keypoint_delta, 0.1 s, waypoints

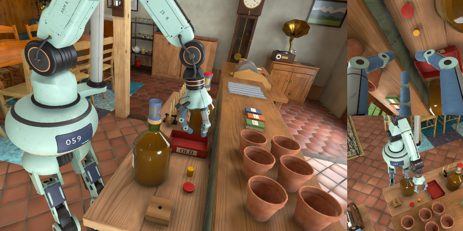R 125 345 588, 23 97 -6, -35 14 93, 42, tips 0 -29 147, 25 14 147, -25 15 147. Base. Camera 1318, 5 46 89, 99 -11 0

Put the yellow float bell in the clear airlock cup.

R522609499455513513456499505t500500500i499500500m500500500 B500500500
